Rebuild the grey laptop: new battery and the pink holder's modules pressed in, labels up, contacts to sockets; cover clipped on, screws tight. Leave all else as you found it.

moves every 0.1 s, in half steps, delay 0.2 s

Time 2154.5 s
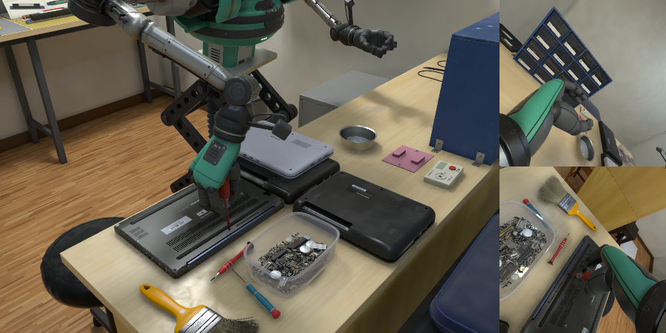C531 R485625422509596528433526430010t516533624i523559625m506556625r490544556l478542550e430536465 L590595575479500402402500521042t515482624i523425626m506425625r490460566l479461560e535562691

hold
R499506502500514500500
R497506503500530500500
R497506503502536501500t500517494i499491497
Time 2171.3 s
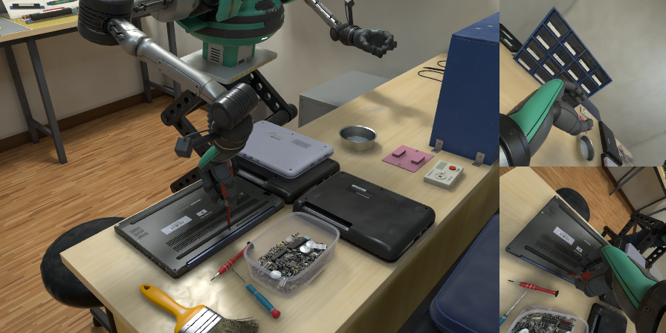C531 R486625424526596488439526575010t516532624i525558625m506556624r490544556l478542550e432544462 L590595575479500402402500521042t515482624i523425626m506425625r490460566l479461560e535562691

hold
R500506500500516500500
R502506501500532500500
R500506500500538500500t500517495i497490497m500496498
R501506498500538500500
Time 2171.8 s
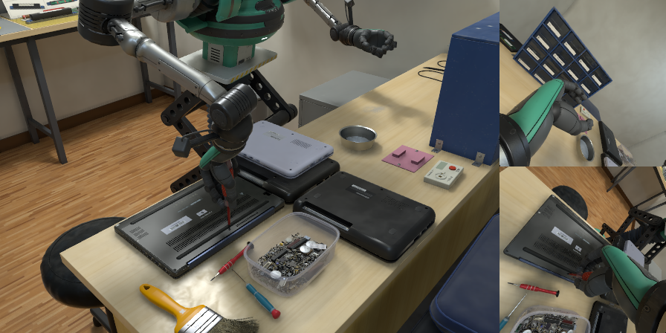C531 R486625424525596487443526578010t516532624i525558625m506556624r490544556l478542550e432544462 L590595575479500402402500521042t515482624i523425626m506425625r490460566l479461560e535562691

R501506498503538500500
R501506498503538500500
R503506500500538500500
R503506500500538500500
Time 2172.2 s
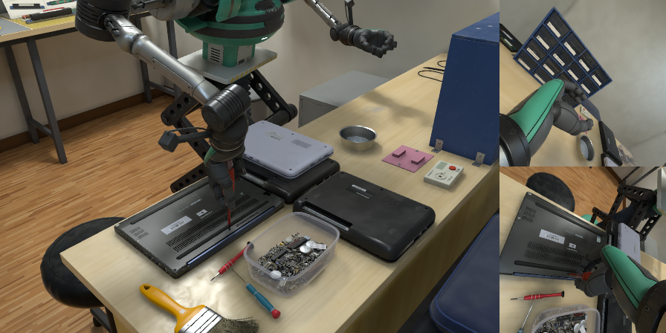C531 R487625424521596480466526590010t516532624i524558626m506556624r490544556l478542550e432542463 L590594575479500402402500521042t515482624i523425626m506425625r490460566l479461560e535562691

R501506498500538500500
R501506498501540498500
R500506500501540498500
R501506498501538498500e495494503
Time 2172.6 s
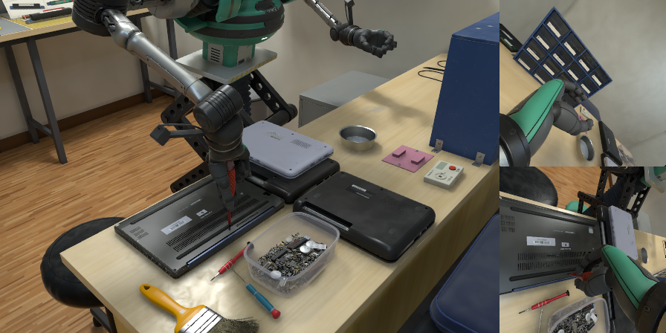C531 R487625424515596475492526596010t515533624i524558626m506556624r490544556l478542550e431539464 L590594575479500402402500521042t515482624i523425626m506425625r490460566l479461560e535562691

R501506498502538501500
R501506498502536501500
R500506500500522500500
R498506499500508500500
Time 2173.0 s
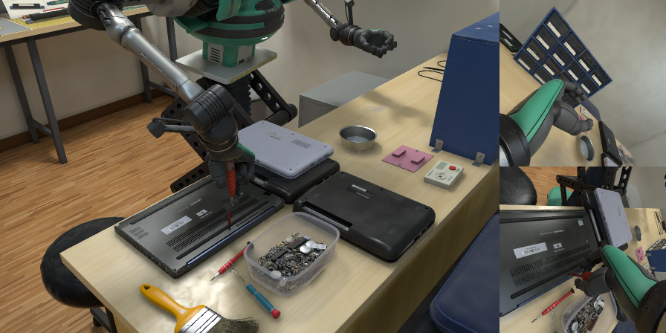C531 R487625423507596472519526595010t515532624i524558626m506556624r490544556l478542550e430537465 L590595575479500402402500521042t515482624i523425626m506425625r490460566l479461560e535562691

hold
hold
R500506500500516500500
R500506500500532500500
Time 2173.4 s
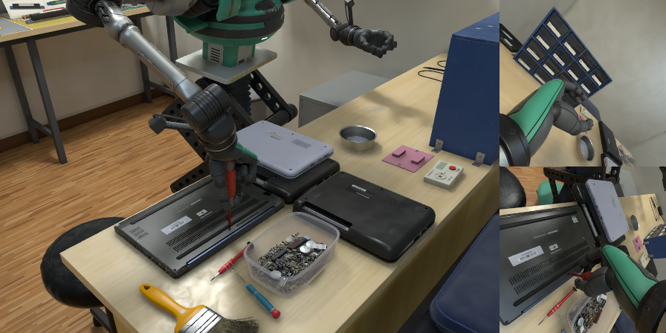C531 R487625423504596472528526592010t515532624i524558626m506556624r490544556l478542550e429536465 L590595575479500402402500521042t515482624i523425626m506425625r490460566l479461560e535562691

R501506498501538498500
R500506497503538500500
R500506497502538501500
R500506500500538500500
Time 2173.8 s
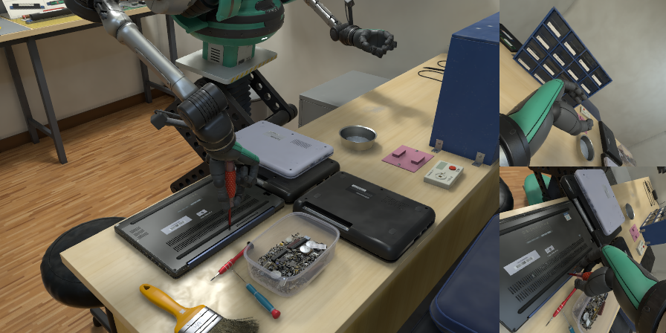C531 R487625423500596471545526586010t515532624i524558626m506556624r490544556l478542550e429533466 L590594575479500402402500521042t515482624i523425626m506425625r490460566l479461560e535562691

R498506499500538500500
R498506499500538500500
R500506497502538501500
R500506497503538500500
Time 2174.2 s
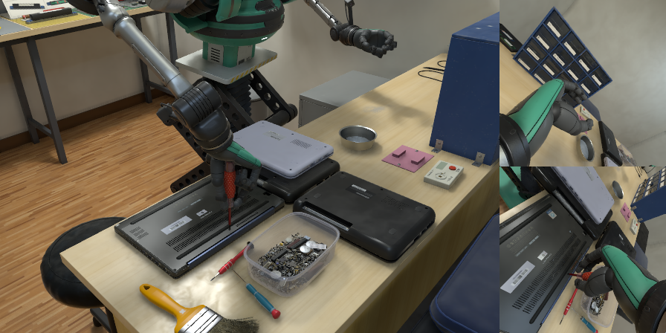C531 R487625423492596472566526570010t515532624i524558625m506556624r490544556l478542550e428530467 L590595575479500402402500521042t515482624i523425626m506425625r490460566l479461560e535562691

R498506499501538498500
R498506499500538500500
R498506499502538501500e498490506
R498506499502536501500t502517495i498490496
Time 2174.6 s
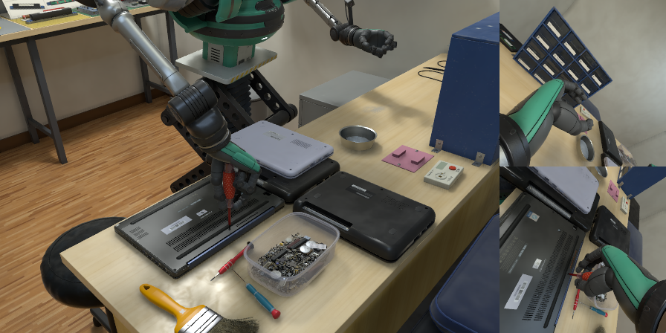C531 R487625423485596476583525550010t515532624i524558626m506556624r490544556l478542550e428527469 L590595575479500402402500521042t515482624i523425626m506425625r490460566l479461560e535562691

R498506499500524500500
R497506500
hold
hold
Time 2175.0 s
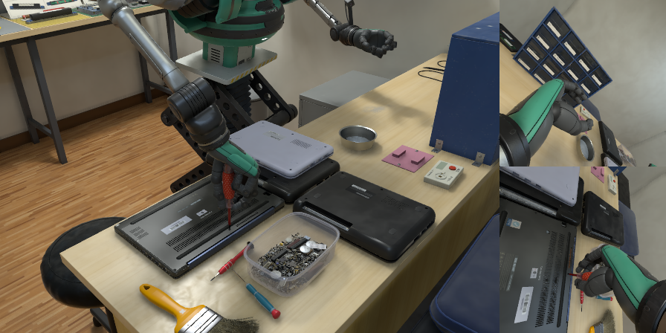C531 R487625422480596480592526529010t515532624i524558625m506556624r490544556l478542550e428524470 L590594575478500402402500522042t515482624i523425626m506425625r490460566l479461560e535562691

R497494500
R497482500502492501500
R497482500500456500500
R496492502500414500500
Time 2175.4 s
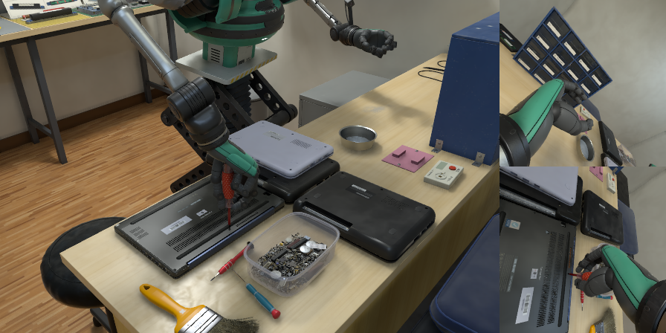C531 R487625423479596480592526529010t516532624i524558625m506557624r490544556l478542550e427523470 L590595575479500402402500521042t515482624i523425626m506425625r490460566l479461560e535562691

R496498502500394500500
R496500499500390500500
R496500499500388500500
R494500498499388502500
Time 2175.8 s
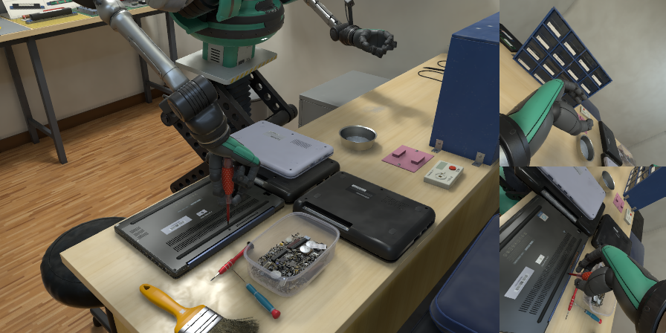C531 R487622423492596473566526570010t516533624i524558625m506557624r490544556l478542550e427529468 L590594575479500402402500521042t515482624i523425626m506425625r490460566l479461560e535562691

R494500498497390500500
R493500497499390502500
R494500495499388502500
R495500496499388502500
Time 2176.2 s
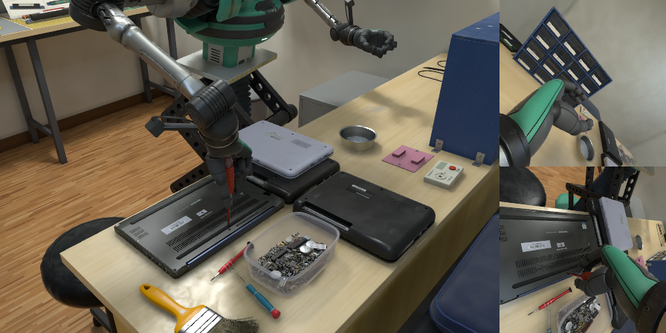C531 R487622422514596475495526596010t516533624i524558625m506557624r490544556l478542550e430538464 L590594575479500402402500521042t515482624i523425626m506425625r490460566l479461560e535562691

R497500495497390500500
R497500495497390500500
R497498495497390500500
R499500494497388500500
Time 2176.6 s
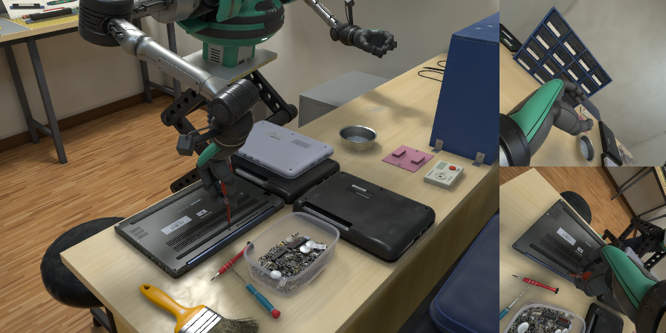C531 R486623422528596493427526563010t516533624i524558625m506557624r490544556l478542550e433545462 L590594575479500402402500521042t515482624i523425626m506425625r490460566l479461560e535562691

R499500494497388500500
R501500496497390500500
R501498496498390499500e486468511
R503498497498390499500
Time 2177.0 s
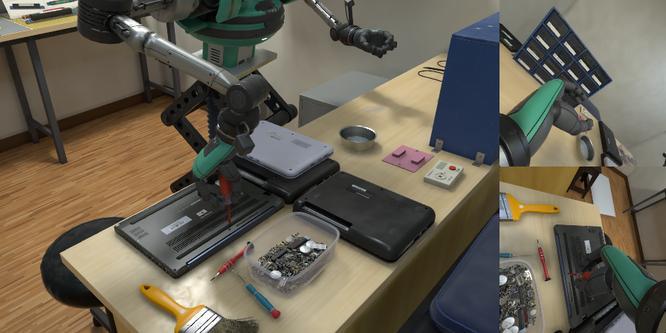C531 R486623422525596516404527490010t516533624i524558625m506557624r490544556l478542550e432542463 L590594575479500402402500521042t515482624i523425626m506425625r490460566l479461560e535562691

R504498498498390499500
R503500500498390499500
R504500501500390497500
R504500501498390499500
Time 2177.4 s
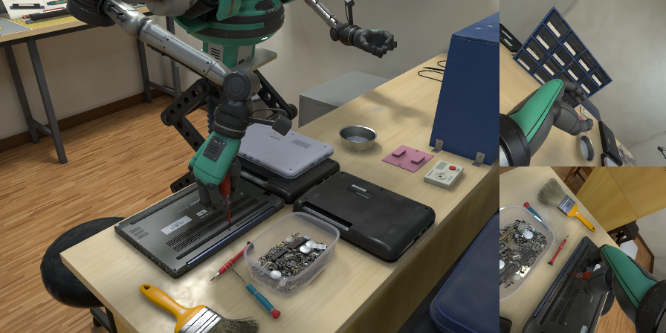C531 R485623421507595529441527424010t516533624i524558625m506557624r490544556l478542550e429534466 L590594575479500402402500521042t515482624i523425626m506425625r490460566l479461560e535562691

R504500501498390499500
R503500503500398497500t501517494m500496499
R502500501500436497500
R500500500498476499500
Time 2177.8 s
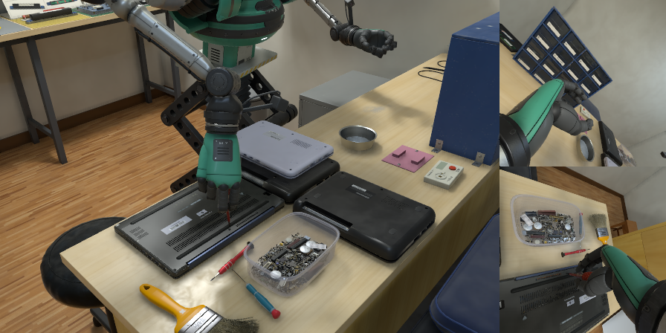C531 R486623421484595525515528405010t516533624i524558625m506557624r490544556l478542550e426525470 L590594575479500402402500521042t515482624i523425626m506425625r490460566l479461560e535562691

R500500500
hold
hold
R501504498
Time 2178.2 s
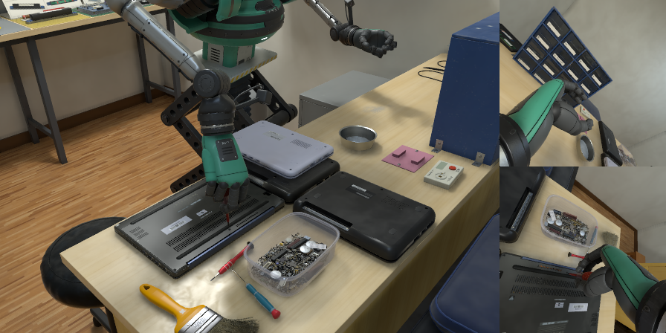C531 R486623421477595519541527413010t516533624i524558625m506557625r490544556l478542550e426523471 L590595575479500402402500521042t515482624i523425626m506425625r490460566l479461560e535562691

R501508498
R503510500
R502508501
R500504500
hold
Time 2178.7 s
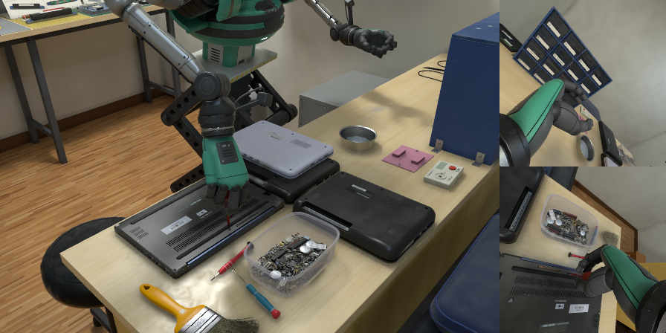C531 R486624421478595520541527413010t516533624i524558625m506557625r490544556l478542550e426524471 L590595575479500402402500521042t515482624i523425626m506425625r490460566l479461560e535562691

hold
R497502500500516500500
R497502500500530500500
R497504500502536501500
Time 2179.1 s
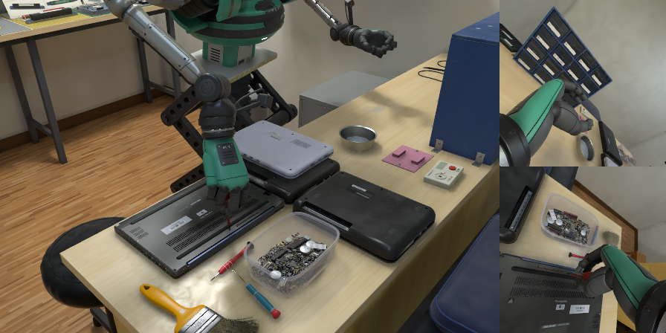C531 R486625421478596520540527413010t516533624i524558625m506557625r490544556l478542550e426524470 L590595575479500402402500521042t515482624i523425626m506425625r490460566l479461560e535562691

R497506500502538501500
R497506500500538500500
R496506502500538500500
R496506502503538500500
